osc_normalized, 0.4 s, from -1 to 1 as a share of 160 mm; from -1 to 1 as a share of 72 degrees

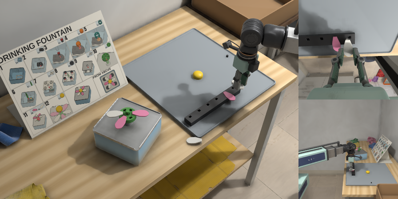R 373 -471 77, 0 0 -100, -100 1 0, 26. Base. Camera 1320 125 1109, -45 -52 -72, -76 65 0

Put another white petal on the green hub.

[0.507, -0.067, 0.216, 0.000, 0.002, -0.017, 1.00, 0.000, 0.000, 0.000]
